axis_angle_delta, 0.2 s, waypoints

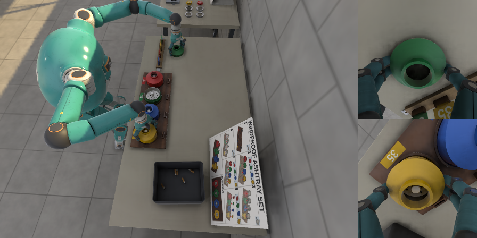R 324 -430 56, 1 0 -100, 81 58 1, 95, tips 0 -60 145, 12 52 146, -12 53 146. L 606 183 18, 1 0 -100, -81 -58 -1, 95, tips 0 58 146, 12 -55 147, -12 -55 147. Base. Camera 420 -887 992, 8 47 -88, 98 -20 -1

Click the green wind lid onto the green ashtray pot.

right position: 0.0 0.0 -0.2; rotation: -0.41 0.60 -0.69 0.7; gripper: 8.1; thumb: 0.0 3.9 -0.2; index: 0.0 -3.1 -0.2; middle: 0.0 -3.0 -0.2
left position: 0.0 0.0 -0.2; rotation: 0.15 0.99 0.01 0.4; gripper: 8.1; thumb: 0.0 -3.8 -0.3; index: 0.0 3.1 -0.2; middle: 0.0 3.0 -0.2
base: 0.0 -0.1 0.0
